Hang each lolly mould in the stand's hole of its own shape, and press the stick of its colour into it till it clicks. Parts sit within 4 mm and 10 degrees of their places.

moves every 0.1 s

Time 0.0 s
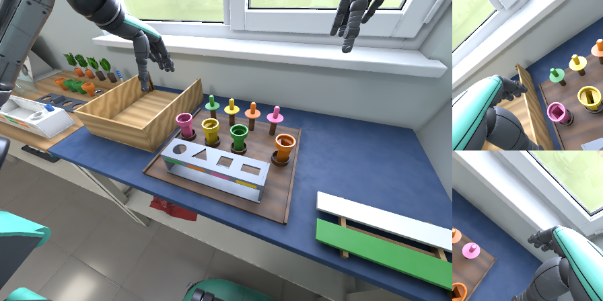C547 R555524346499600500528500596096t515488623i521606624m504606625r487607622l472604602e597520267 L456543356500600500471500404096t515512623i521394624m504394625r487393622l472396602e394545291 E516539

hold
B500502505
B498507517
B496515533
L496500500 B495522548
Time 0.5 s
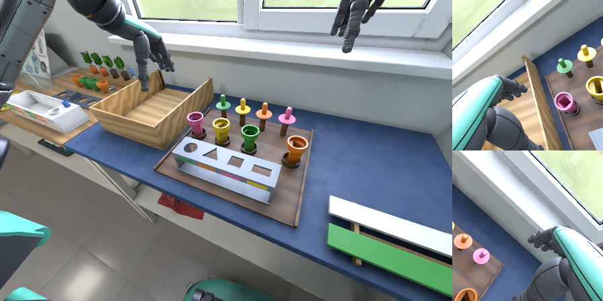C547 R555524346499600500528501596096t515488623i521606624m504606625r487607622l472604602e595520267 L455543356499600500471500404096t515512623i521394624m504394625r487393622l472396602e392545291 E516539

B494527560
B492529567
R499499499 B492530570
B492529568
B493527562
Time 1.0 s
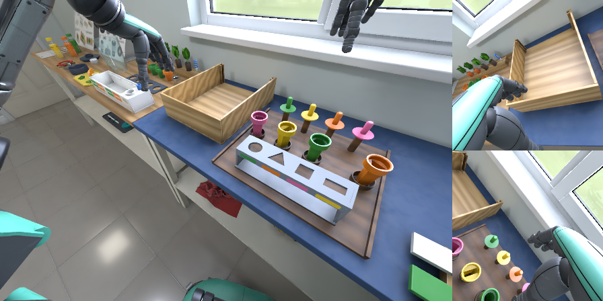C547 R555524346500600500528501596096t515488623i521606624m504606625r487607622l472604602e597520266 L456543356500600500471500404096t515512623i521394624m504394625r487393622l472396602e394545291 E516539

B494522551
B497516537
B498509520
hold
hold
